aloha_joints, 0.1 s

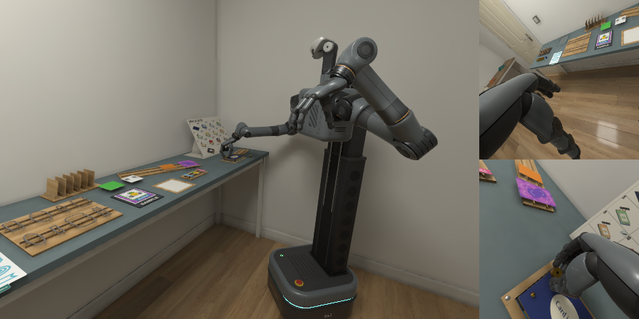R joints -23 48 6 115 30 -56 32, 444 -490 835, 0 1 -100, 95 -33 0, 18, tips 17 29 123, 25 65 124, 6 62 125, -13 40 66. L joints -17 65 56 131 82 -98 17, 385 468 1175, 0 0 -100, -100 0 0, 96, tips 17 13 122, 29 -106 123, 6 -107 125, -18 -107 121. Torso joints 674. Base. Camera 764 1084 1257, -25 -93 -27, -97 25 3
[-0.295, 1.143, 0.974, 2.284, 1.439, -1.716, 0.295, 1.00, 0.017, 0.013, 0.122, 0.029, -0.106, 0.123, 0.006, -0.107, 0.125, -0.018, -0.107, 0.121, -0.406, 0.845, 0.111, 1.999, 0.526, -0.980, 0.566, 0.19, 0.017, 0.029, 0.123, 0.025, 0.065, 0.124, 0.006, 0.062, 0.125, -0.013, 0.040, 0.066, 0.674, 0.000, 0.000, 0.000]

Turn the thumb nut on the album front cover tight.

[-0.294, 1.146, 0.972, 2.283, 1.439, -1.715, 0.297, 1.00, 0.017, 0.013, 0.122, 0.029, -0.106, 0.123, 0.006, -0.107, 0.125, -0.018, -0.107, 0.121, -0.406, 0.841, 0.106, 1.992, 0.522, -0.973, 0.564, 0.16, 0.017, 0.033, 0.123, 0.025, 0.065, 0.124, 0.006, 0.064, 0.124, -0.013, 0.040, 0.066, 0.674, 0.000, 0.000, 0.000]
